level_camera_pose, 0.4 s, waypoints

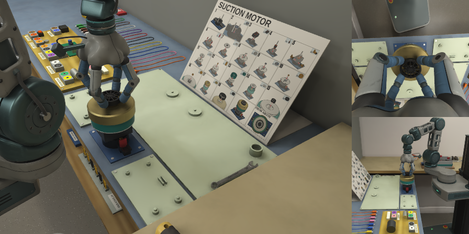R -157 400 655, -1 100 0, 25 0 97, 50, tips 0 -34 157, 35 0 157, 0 35 157, -34 0 157. Base. Camera 1349, 1 58 81, 100 -1 0
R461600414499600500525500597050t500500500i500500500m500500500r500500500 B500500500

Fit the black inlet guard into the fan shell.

R461601414499600500525501597046t500499500i501500500m500501500r499500500
